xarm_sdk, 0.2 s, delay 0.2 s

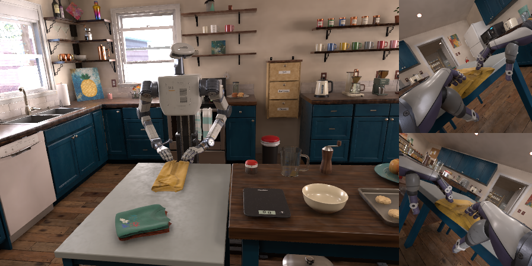R 202 -71 799, 46 44 -77, 71 34 62, 87, tips 15 -3 126, 21 98 126, 4 100 126, -13 96 122, -28 97 106. L 195 46 799, 45 -45 -77, -71 34 -61, 90, tips 15 6 124, 21 -100 126, 4 -98 126, -13 -97 121, -27 -98 106. Base. Camera 1918 366 1481, -96 -12 -27, -12 99 -4
right.set_servo_cartesian([201.8, -71.3, 799.3, 141.4, -9.2, 122.7])
right.set_gripper_position(767)
right.move_thumb(14.8, -2.6, 125.6)
right.move_index(21.1, 98.4, 126.0)
right.move_middle(4.4, 99.6, 125.6)
right.move_ring(-12.7, 96.3, 121.7)
right.move_little(-28.1, 97.2, 106.0)
left.set_servo_cartesian([195.0, 46.4, 799.1, -141.4, -9.7, -123.1])
left.set_gripper_position(793)
left.move_thumb(14.9, 5.6, 124.5)
left.move_index(21.1, -99.5, 125.5)
left.move_middle(3.8, -98.4, 125.5)
left.move_ring(-12.6, -96.7, 121.5)
left.move_little(-27.3, -97.6, 105.6)
base.move(0.0, 0.0, 0.0)

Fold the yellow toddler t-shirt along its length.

right.set_servo_cartesian([232.9, -57.2, 801.6, 141.4, -9.2, 122.7])
right.set_gripper_position(724)
right.move_thumb(14.8, -1.0, 124.8)
right.move_index(21.1, 94.1, 125.3)
right.move_middle(4.4, 94.9, 125.1)
right.move_ring(-12.7, 92.8, 121.7)
right.move_little(-27.6, 93.6, 107.1)
left.set_servo_cartesian([226.2, 28.7, 801.2, -141.4, -9.7, -123.1])
left.set_gripper_position(706)
left.move_thumb(14.9, -4.5, 125.4)
left.move_index(21.1, -93.2, 125.9)
left.move_middle(3.8, -95.6, 125.3)
left.move_ring(-12.6, -93.7, 121.5)
left.move_little(-27.5, -94.8, 107.2)
